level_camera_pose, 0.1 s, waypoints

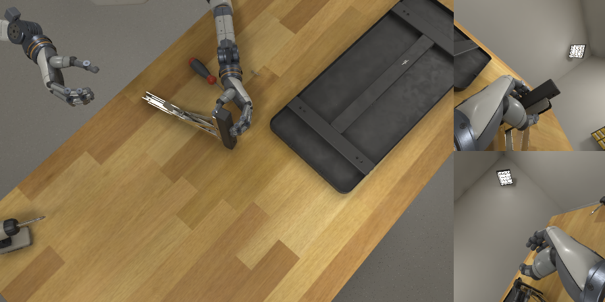R -335 875 477, 98 0 -18, -18 0 -98, 40, tips 15 19 124, 21 74 125, 4 75 126, -12 75 122, -28 77 109. L -41 1077 452, -51 -1 -86, -86 7 51, 41, tips 14 -19 124, 20 -74 126, 3 -75 125, -13 -76 122, -28 -76 109. Camera 1205, -3 94 33, 100 3 0
R416719369598500482482500402040t500500500i500500500m500500500r500500500l500500500 L490769363449499414414507551041t500500500i500500500m500500500r500500500l500500500

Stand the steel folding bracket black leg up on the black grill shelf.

R416719369598500482482499402040m501499499l500501500 L499769356450499414414506550026t507458484i500526493m501516495r501507498l500502500
